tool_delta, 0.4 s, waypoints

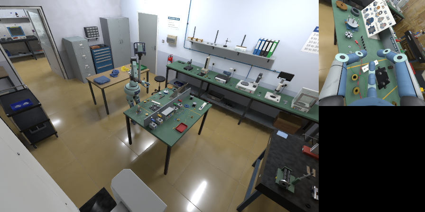R -132 1251 2245, 88 45 15, 23 -13 -96, 29, tips 0 -22 146, 19 11 147, -19 11 147. Base. Camera 1551, 3 61 79, 100 -5 0

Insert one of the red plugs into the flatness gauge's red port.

R466468636536484467500t500500500i500500500m500500500 B500500500
